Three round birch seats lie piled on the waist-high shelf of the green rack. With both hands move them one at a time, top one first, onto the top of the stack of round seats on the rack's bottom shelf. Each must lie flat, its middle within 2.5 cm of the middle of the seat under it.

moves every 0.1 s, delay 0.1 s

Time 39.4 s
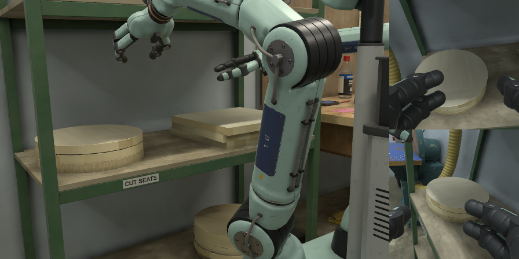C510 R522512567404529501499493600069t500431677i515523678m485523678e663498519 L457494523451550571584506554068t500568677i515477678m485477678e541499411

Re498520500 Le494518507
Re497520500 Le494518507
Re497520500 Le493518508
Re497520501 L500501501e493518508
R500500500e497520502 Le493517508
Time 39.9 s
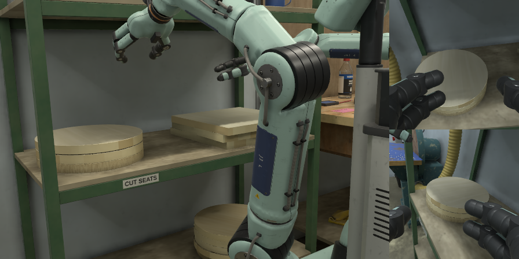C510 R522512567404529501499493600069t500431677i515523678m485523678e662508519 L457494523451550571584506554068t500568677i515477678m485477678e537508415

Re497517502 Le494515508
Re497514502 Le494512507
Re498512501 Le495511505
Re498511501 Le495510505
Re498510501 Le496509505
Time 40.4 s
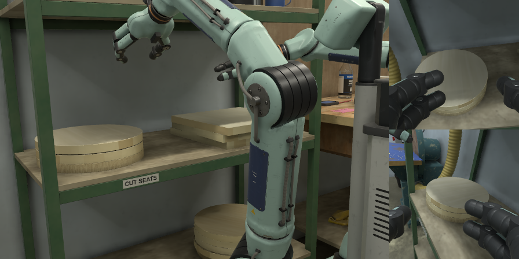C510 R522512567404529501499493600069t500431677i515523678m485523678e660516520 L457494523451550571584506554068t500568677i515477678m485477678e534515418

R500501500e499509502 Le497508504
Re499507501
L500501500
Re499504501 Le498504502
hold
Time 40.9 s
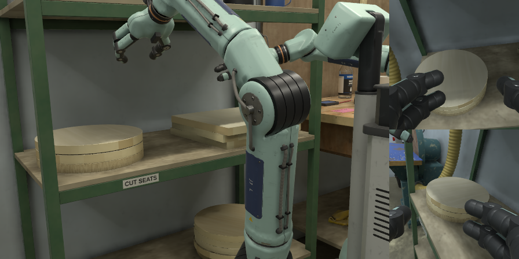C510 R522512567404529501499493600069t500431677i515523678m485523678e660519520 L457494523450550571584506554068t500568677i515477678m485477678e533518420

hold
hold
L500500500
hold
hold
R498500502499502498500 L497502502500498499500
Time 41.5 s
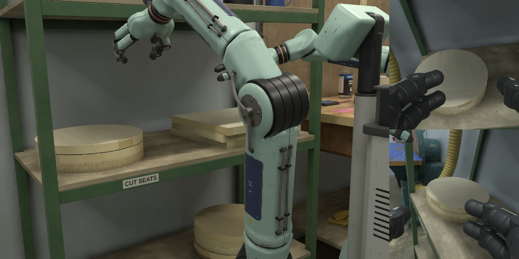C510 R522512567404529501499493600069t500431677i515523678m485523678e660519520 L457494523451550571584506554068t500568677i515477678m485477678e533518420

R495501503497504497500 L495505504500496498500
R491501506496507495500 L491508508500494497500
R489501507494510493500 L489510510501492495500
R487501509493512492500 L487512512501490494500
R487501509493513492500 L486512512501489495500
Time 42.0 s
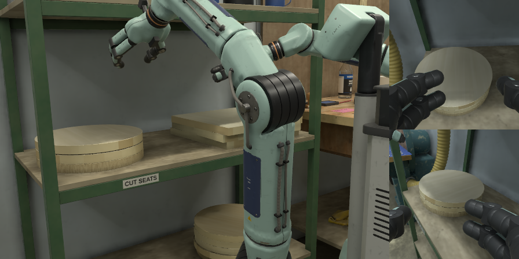C510 R517513571410541512514502599069t500431677i515523678m485523678e654518524 L451499527445553564576499565068t500568677i515477678m485477678e532517425

R487501510493512492500 L486512512501490495500
R488501510492512493500 L487512511501490495500
R487503511492513493500 L486513511501490495500
R485504511493514493500 L484515511501490495500
R479510512493514494500 L478521511501491495500
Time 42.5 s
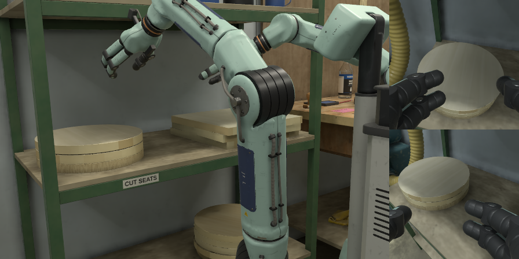C510 R510515576420555525537512592069t500432677i515523678m485523678e643518537 L443507533439558555562491578068t500568677i515477678m485477678e528515433

R473518513494514494500 L471530511501492495500
R468526512495512495500 L466537509501494496500
R465530510497509497500 L464541506500496497500
R465533509499507499500 L465541504500499498500
R465534509501506499500 L464541504
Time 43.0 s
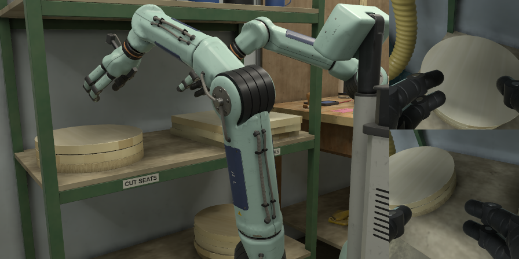C510 R495528582429562534553515583069t500432677i515523678m485523678e625521548 L427524536439561550555488583068t500568677i515477678m485477678e519516436

R464533509501505499500 L462539504
R463529510501504500500 L460535506500500499500
R462525512500503500500 L458530508500499499500
R461522513500503500500e462514512 L456525510500498500500
R461517515e460517511 L456520511500497500500
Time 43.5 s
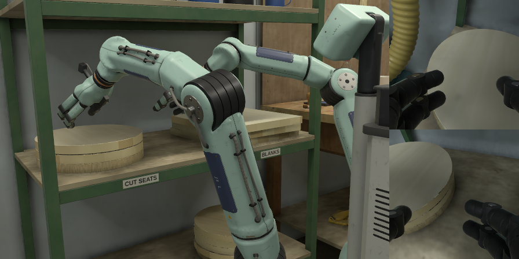C510 R475543588433563539559514579069t500432677i515523678m485523678e606526554 L406542540439562549554487583068t500568677i515477678m485477678e503519439

R461513516501501501500e459517508 L456515512501497500500
R462510517e458517507 L456510513501497500500
R462507517501501500500 L457507515500496501500
R463505517 L457506515500496501500
R464505516 L458505514501496501500
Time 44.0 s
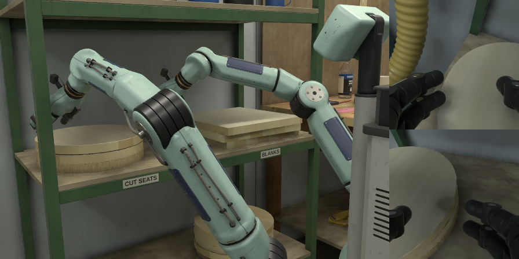C510 R455548596434563541561513579069t500432677i515523678m485523678e583536556 L382548546437563546549486586068t500568677i515477678m485477678e478530447

R471504514 L465503512501496501500
R478503510 L474502510500497501500
R488501506 L486500505
R495500503 L494500501
hold
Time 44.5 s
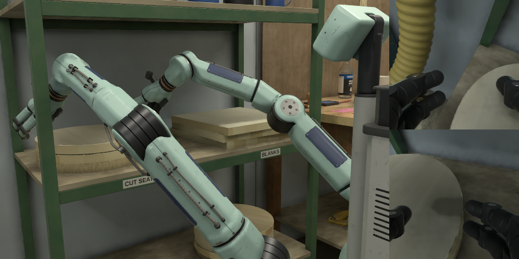C510 R445549601433563541561513578069t500432677i515523678m485523678e569544554 L370549550435562543545486588068t500568677i515477678m485477678e470537456

L501499500
hold
hold
hold
L500500500e497502499
Le493505498
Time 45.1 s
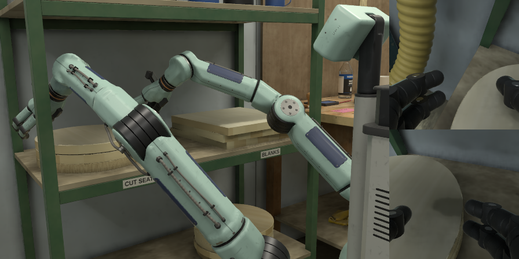C510 R445549601433562541561513578069t500432677i515523678m485523678e569544554 L371549550435562543545486588068t500568677i515477678m485477678e469537456

Le491507497
Le491507497
Le491507497
Le491508498
Le491509498
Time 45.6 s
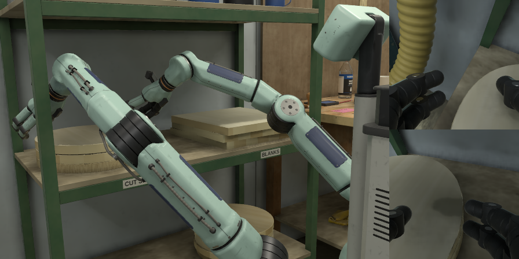C510 R445549601433562541561513578069t500432677i515523678m485523678e569544554 L371549550435562543545486588068t500568677i515477678m485477678e465541454

Le491509499
Le490509499
Le490509499
Le490510499
Le490510500
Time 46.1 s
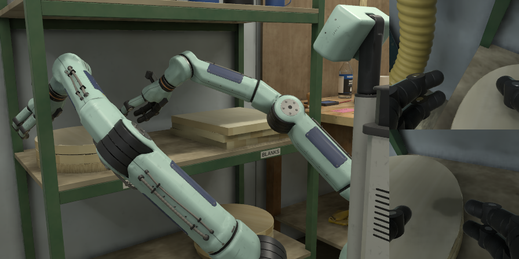C510 R445549601433562541561513578069t500432677i515523678m485523678e569544554 L371549550435562543545486588068t500568677i515477678m485477678e460545454

Le490511501
Le490511502
hold
hold
hold
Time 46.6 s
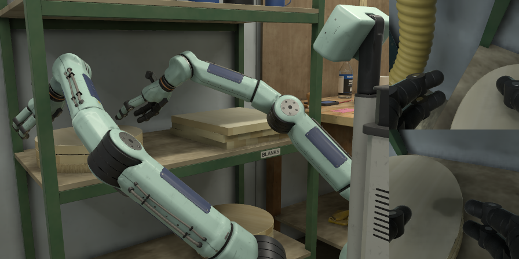C510 R445549601433562541561513578069t500432677i515523678m485523678e569544554 L370549550435562543545486588068t500568677i515477678m485477678e456550454

hold
Re500502504
hold
Re499506508
hold
Re498508508
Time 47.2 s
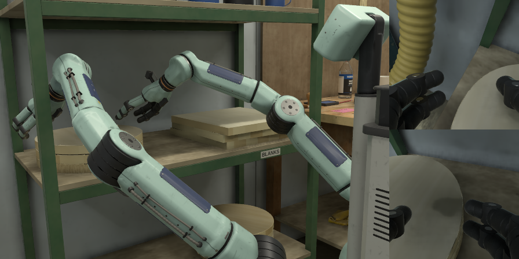C510 R445549600433562541560513579069t500432677i515523678m485523678e569546556 L371549550435562543545486588068t500568677i515477678m485477678e456549454

hold
Re497508507
hold
Re497508507
hold
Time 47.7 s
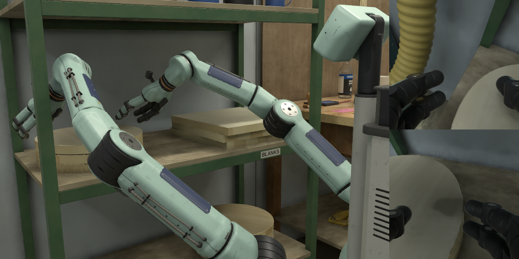C510 R445549601433562541561513578069t500432677i515523678m485523678e568549560 L371549550435562543545486588068t500568677i515477678m485477678e456549454

Re496508507
hold
Re495509505
hold
Re495509505
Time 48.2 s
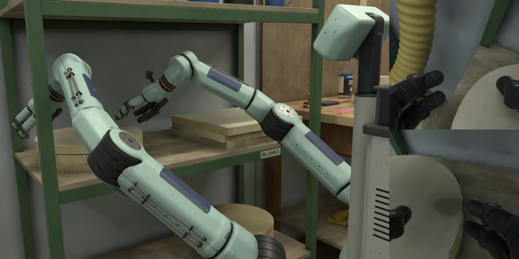C510 R445549600433562541560513579069t500432677i515523678m485523678e566553562 L371549550435562543545486588068t500568677i515477678m485477678e456549454

Re495509505
hold
Re497505501
hold
hold
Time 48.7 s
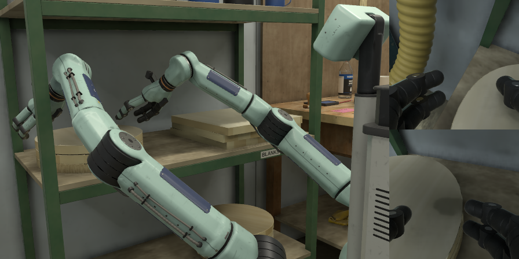C510 R445549600433562541560513579069t500432677i515523678m485523678e564556564 L371549550435562543545486588068t500568677i515477678m485477678e456549454

hold
hold
hold
R503502502 L502502502
R505505503 L504505503
R504511504 L504510503
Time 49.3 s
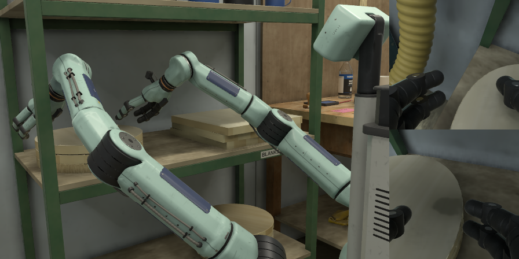C510 R445550601433562541561513578069t500432677i515523678m485523678e566557566 L371550551435562543545486588068t500568677i515477678m485477678e456549453

R501516500 L503515501
R498519499 L503519502500501500500
R497518498 L506519503500503500500e493508488
R495512496 L511512507500506500500
R494505494500499500500 L515504509499509500500
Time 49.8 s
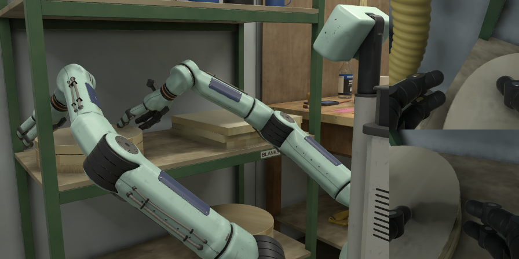C510 R445558601433562541561513578069t500432677i515523678m485523678e568560572 L374558552436562545548487587068t500568677i515477678m485477678e454552448

R495501492501498499500t500499501 L517501511498511501500t500502500
R495501492502498498500t500496501 L517502511498511501500t500505500m500503499
R496502491502498498500t500493500 L519503511498511501500t500508500m500512497
R495503490502497498500t500492499m500495498 L521503512498511501500t500508500
R494503488503497498500i500496499m500490497 L523504513498511500500t500506500m500522495
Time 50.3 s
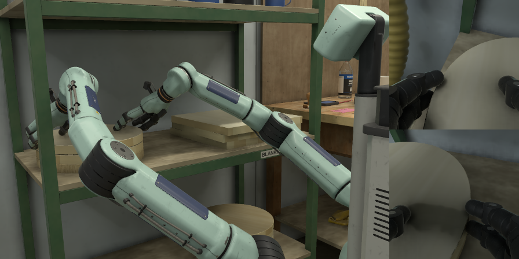C510 R443558598433562541559511580077t500427677i515526679m485528680e567559570 L380557556442561554562491578083t500574677i515477678m485459681e453553445

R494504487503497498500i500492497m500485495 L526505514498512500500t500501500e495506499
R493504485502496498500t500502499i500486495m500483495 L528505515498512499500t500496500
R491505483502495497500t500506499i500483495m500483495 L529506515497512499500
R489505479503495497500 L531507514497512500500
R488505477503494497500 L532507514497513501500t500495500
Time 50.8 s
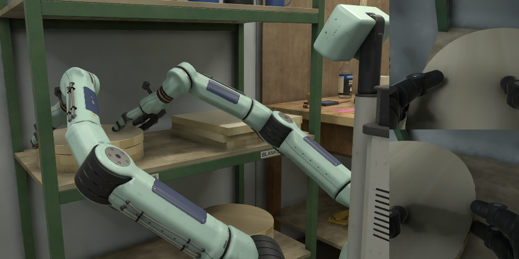C510 R442557594433561542557507582076t500431676i515518676m485541681e566559569 L388557559451560563576494564095t500571677i515477678m485429680e452556442

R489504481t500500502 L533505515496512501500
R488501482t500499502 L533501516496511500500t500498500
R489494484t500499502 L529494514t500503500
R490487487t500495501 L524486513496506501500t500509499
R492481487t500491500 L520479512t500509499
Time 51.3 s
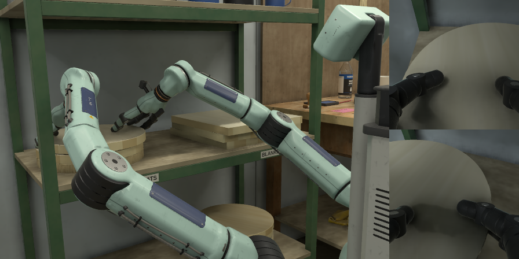C510 R441556592434563541557506582081t500433678i515513675m485562681e563557564 L394557561459562567582493557099t500569677i515477678m485418678e452556442

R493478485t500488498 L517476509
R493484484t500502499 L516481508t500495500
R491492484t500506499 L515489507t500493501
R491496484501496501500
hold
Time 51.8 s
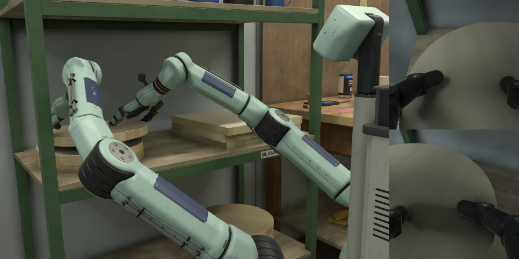C510 R441551593435563542557504582087t500430677i515513675m485566681e561555558 L395552562459563566583496556098t500570676i515477678m485421679e454553445

R493496485 Lt500499500
L516492510
R496496485e500503503 L520491508t500501500e501498502
R502493483501494501500 L526489504501502501500t500501500e504495497
R509490481501492501500 L536486499501501501500t500499500e509490490
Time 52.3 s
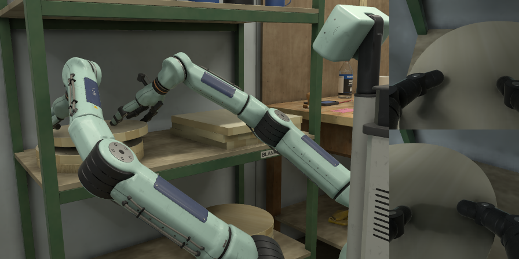C510 R442551592435563542557504582085t500432677i515513675m485567680e562555560 L396551561459563566583496556097t500569677i515477678m485421679e454553444

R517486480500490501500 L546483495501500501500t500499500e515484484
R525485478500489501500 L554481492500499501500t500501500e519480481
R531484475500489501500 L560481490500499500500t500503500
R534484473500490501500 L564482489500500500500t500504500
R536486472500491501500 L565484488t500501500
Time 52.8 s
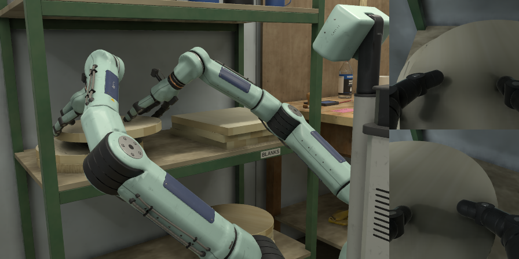C510 R457546589431563537549503587086t500432677i515513675m485568680e580551573 L414546554454562563580497561099t500570677i515477678m485420679e463545432

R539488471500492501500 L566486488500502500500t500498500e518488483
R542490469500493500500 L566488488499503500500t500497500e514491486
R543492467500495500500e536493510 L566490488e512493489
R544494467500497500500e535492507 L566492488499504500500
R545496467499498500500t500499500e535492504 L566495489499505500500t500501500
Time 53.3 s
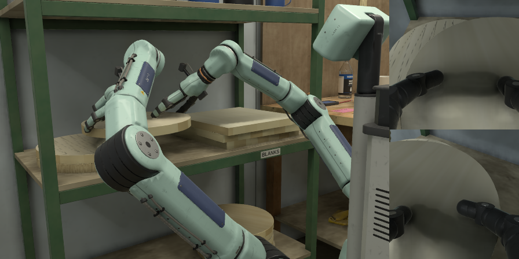C510 R483543579431563535547503588088t500432677i515513675m485572680e602547581 L444543543454563562579497561098t500569677i515477678m485420678e469542422

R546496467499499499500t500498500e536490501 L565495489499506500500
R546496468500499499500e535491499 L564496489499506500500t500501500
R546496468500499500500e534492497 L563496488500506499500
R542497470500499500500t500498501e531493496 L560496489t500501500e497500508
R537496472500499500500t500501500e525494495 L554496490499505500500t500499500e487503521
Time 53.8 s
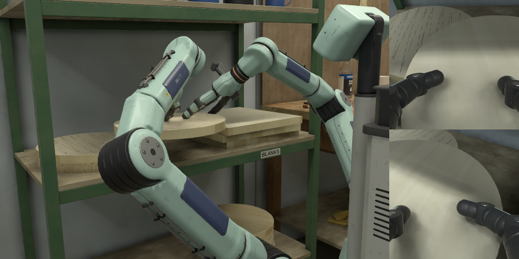C510 R507543570433565537551503586091t500430677i515513675m485575679e622543581 L468543535458565564581496558099t500570677i515477678m485420678e470543419

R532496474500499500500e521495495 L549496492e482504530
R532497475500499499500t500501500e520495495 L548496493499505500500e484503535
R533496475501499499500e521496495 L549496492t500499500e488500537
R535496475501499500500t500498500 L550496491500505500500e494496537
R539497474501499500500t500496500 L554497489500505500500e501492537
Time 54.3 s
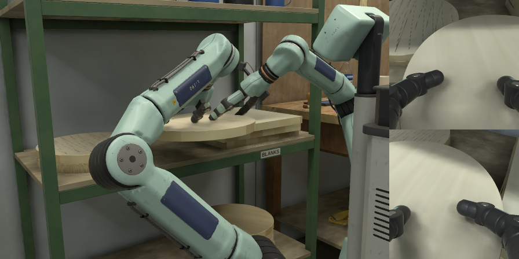C510 R528543562436566539555504583092t500430677i515512675m485577679e636541580 L489543528461566564583497555099t500569677i515477678m485418678e462545434

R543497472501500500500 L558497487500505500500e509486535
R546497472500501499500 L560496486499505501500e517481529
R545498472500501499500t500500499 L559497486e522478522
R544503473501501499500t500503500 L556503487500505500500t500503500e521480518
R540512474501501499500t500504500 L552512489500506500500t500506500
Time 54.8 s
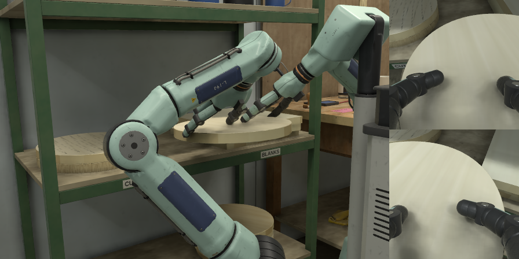C510 R553544553440568542560504580096t500427676i515512675m485580678e651543578 L515544519463567564585497552099t500569677i515477678m485417677e468538445

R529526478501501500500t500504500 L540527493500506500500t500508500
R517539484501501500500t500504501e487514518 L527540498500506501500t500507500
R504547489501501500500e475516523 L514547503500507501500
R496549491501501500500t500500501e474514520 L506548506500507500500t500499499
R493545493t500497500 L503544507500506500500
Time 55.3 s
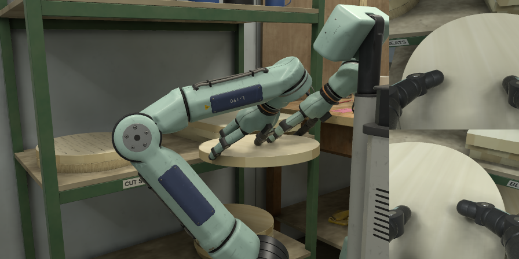C510 R567564547443568546565504576093t500431677i515512675m485581678e648551586 L527564515467568566588497547107t500577677i515477678m485417677e464542457

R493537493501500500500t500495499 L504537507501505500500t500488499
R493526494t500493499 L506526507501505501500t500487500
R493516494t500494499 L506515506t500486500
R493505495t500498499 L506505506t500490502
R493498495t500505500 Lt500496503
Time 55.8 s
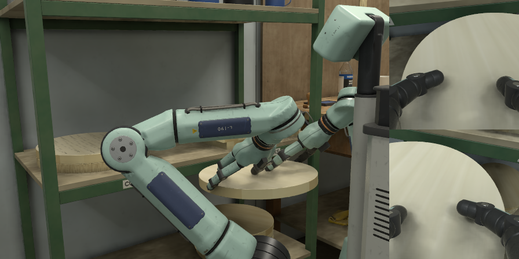C510 R567581546445569547567503574100t500424676i515512675m485580678e643555591 L526581516470568567590497544094t500564676i515477678m485417678e459548465

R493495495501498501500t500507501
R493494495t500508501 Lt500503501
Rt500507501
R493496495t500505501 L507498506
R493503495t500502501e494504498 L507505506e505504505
